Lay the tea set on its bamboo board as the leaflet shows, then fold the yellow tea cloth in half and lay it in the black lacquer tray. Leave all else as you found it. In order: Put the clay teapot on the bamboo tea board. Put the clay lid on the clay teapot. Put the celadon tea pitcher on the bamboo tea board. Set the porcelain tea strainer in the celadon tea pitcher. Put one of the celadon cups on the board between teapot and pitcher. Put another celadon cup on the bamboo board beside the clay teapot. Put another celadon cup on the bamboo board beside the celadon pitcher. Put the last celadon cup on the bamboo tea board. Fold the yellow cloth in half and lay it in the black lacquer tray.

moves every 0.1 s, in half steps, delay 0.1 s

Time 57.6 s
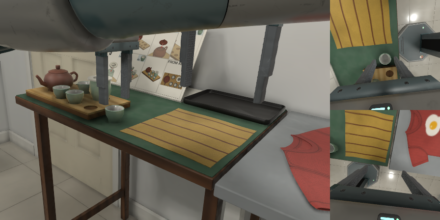C519 R527531366500600500581500442128e563483292 L471554419500600500444500417067e411488479

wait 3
L497500500
hold
hold
L496516499
L496534499
L496542499
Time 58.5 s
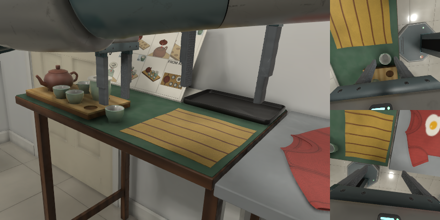C519 R527531366500600500581500442128e563483292 L471555419500600500444500417067e411489479

L497538500
L499524499
L499514499
hold
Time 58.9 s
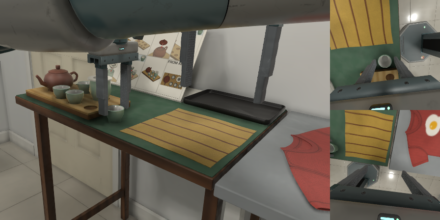C519 R527531366500600500581500442128e563483292 L471562419500600500444500417067e411493479

hold
hold
L497498500500500500478
hold
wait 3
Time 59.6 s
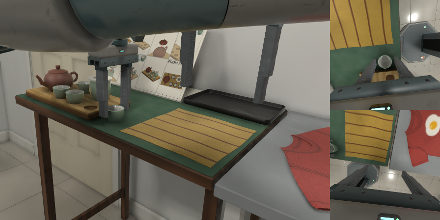C519 R527531366500600500581500442128e563483292 L471562419500600500444500417067e411494479

hold
hold
hold
L497486500
L494462500500500500494
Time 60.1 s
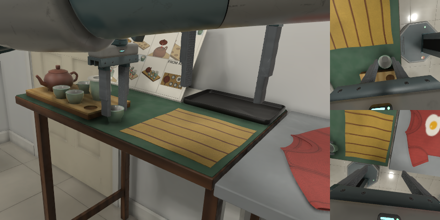C519 R527531366500600500581500442128e563483292 L471562419500600500444500417049e411493479

L482434508
L457410521
L430424534
L406466545
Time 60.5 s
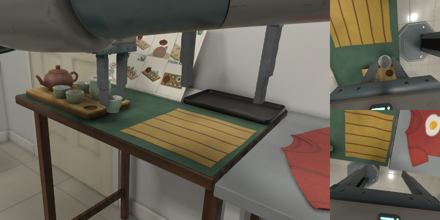C519 R527531366500600500581500442128e563483292 L468554420500600500444500417049e409488480

L409510542e406506537
L434530532
L463528518
L483516507
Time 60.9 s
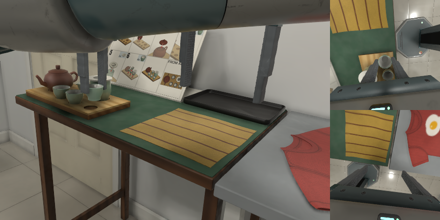C519 R526531366500600500581500442128e563483292 L454551427501600500444500417049e394486486

hold
L494502500
hold
hold
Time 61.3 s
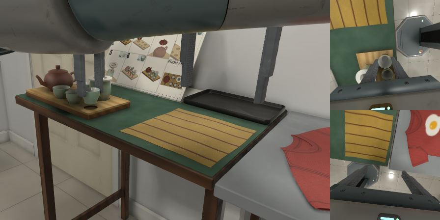C519 R527531366500600500581500442128e563483292 L453554428500600500444500417049e392488487

hold
L499498499
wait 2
L497508500
L497518500
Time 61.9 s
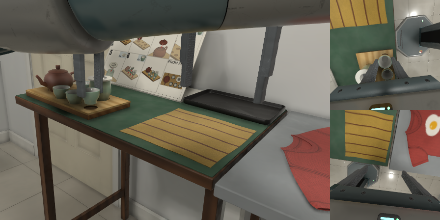C519 R527531366500600500581500442128e563483292 L453554428500600500444500417049e392488487

L496524499
L497520500
L497514500
L499508499
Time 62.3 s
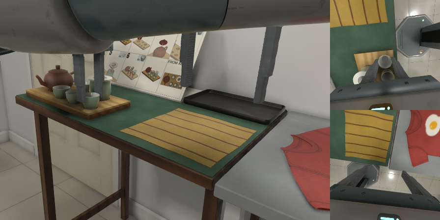C519 R527531366500600500581500442128e563483292 L452558428500600500444500417049e392491487

hold
hold
hold
R502502507500512500460 L497498500499500499511
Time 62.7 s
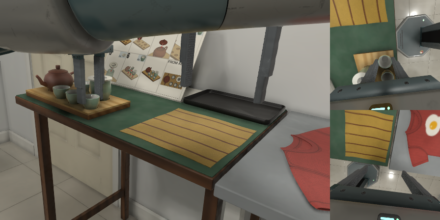C519 R527531366500600500581500442128e563483292 L453558428500600500444500417049e392491487

R506508514500526500460 L497496500
R514516529500548500460 L497480500
R521524540500566500460 L501462499
R525528547501580499469 L524454497
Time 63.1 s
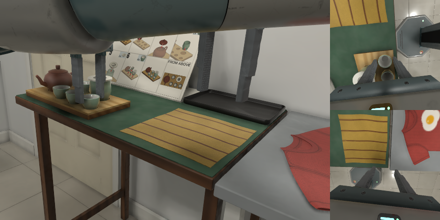C519 R529534370499600500566500424048e563484295 L453556428500600500444500417060e391490487

R528532549501586499500e506504532 L551456497500502500480
R528534549501588499500e505504537 L582474495500504500500
R530536551501590499500e505504537 L603492493
R530540551501590499500e504506541 L617510492500504500500
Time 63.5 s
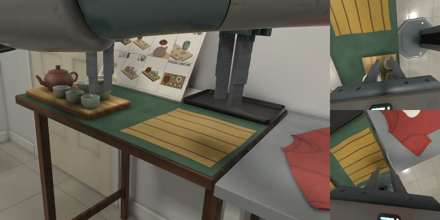C519 R534539377500600500526500403040e564485299 L462551428500600499443500418040e397486485

R528544552500590500500 L626520491501504499500
R528550552500590500500 L626526491501504499500
R528558549501588499500 L620528492501504499500
R525566544501578499500 L609528492500504497500
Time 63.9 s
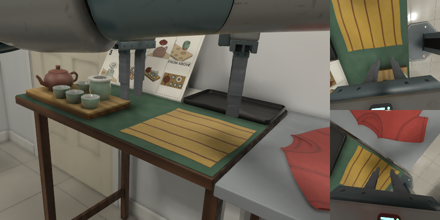C519 R539547386499600499473499404040e565486305 L483554426499600500441499419040e413488478

R521570537501566499500 L592526493
R513558525501544499500 L563526495
R505542515501524499500 L537524498
R500522506 L516518501
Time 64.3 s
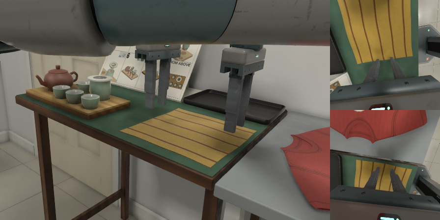C519 R543558392500600499441499419040e566491311 L498559425499600499440499420040e425492470

R497512500
L500502500501502499500
hold
hold
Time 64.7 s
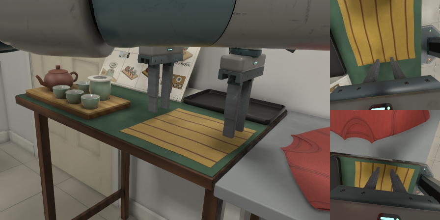C519 R543561392500600500439500421040e566493311 L500561425500600500439500421040e427493469

hold
hold
hold
R497496500
R496494499
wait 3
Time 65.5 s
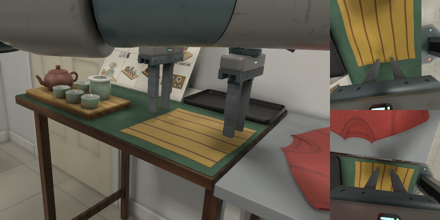C519 R543561392500600500439500421040e566493311 L500561425500600500439500421040e427493469

R496514499 L497514497
R494528497500502500500 L497530497
R494538497e500514503 L497538497
R496534499e501510499 L496534499
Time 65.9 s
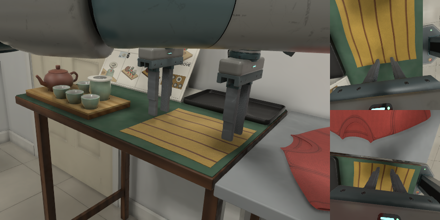C519 R542564392500600500439500421040e566494311 L500565425500600500439500421040e427496469

R496524499 L496522499
L496512499
R499504499
hold
